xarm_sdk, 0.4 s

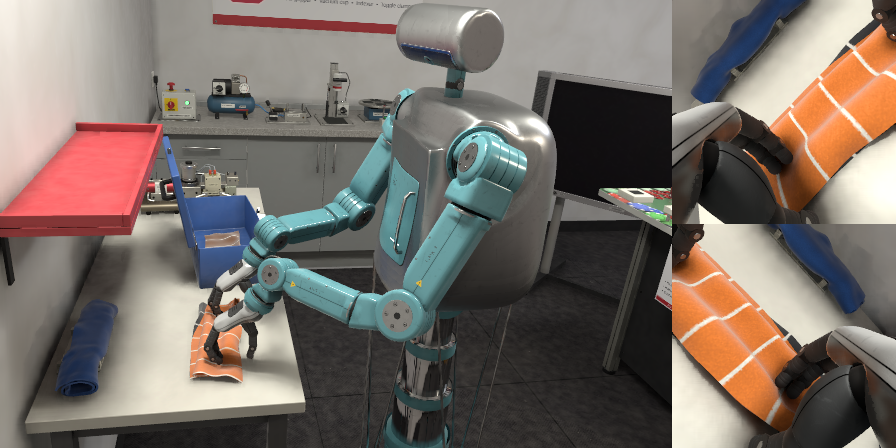R 472 -100 21, -7 -1 -100, 99 7 -7, 49, tips 15 14 124, 21 79 125, 4 78 125. L 473 75 21, -7 0 -100, -100 3 7, 50, tips 15 -14 124, 21 -79 125, 4 -79 125. Base. Camera 476 1156 768, -17 -91 -37, -98 16 6
right.set_servo_cartesian([471.6, -100.3, 20.8, -175.7, 0.4, 94.2])
right.set_gripper_position(435)
right.move_thumb(15.1, 14.4, 124.3)
right.move_index(21.0, 78.7, 124.9)
right.move_middle(3.7, 78.3, 125.0)
left.set_servo_cartesian([472.7, 74.9, 21.5, 175.8, 0.0, -92.0])
left.set_gripper_position(441)
left.move_thumb(15.4, -14.3, 124.0)
left.move_index(20.7, -79.2, 125.3)
left.move_middle(3.7, -79.1, 125.4)
base.move(0.0, 0.0, 0.0)

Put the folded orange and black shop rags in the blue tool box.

right.set_servo_cartesian([453.4, -102.0, 17.8, -175.1, -0.1, 94.2])
right.set_gripper_position(437)
right.move_thumb(15.3, 14.0, 124.1)
right.move_index(21.1, 78.8, 125.9)
right.move_middle(4.6, 78.4, 125.0)
left.set_servo_cartesian([453.7, 76.5, 16.7, 175.0, 0.1, -91.9])
left.set_gripper_position(440)
left.move_thumb(15.6, -14.2, 124.0)
left.move_index(21.7, -78.2, 126.3)
left.move_middle(4.6, -79.2, 126.4)
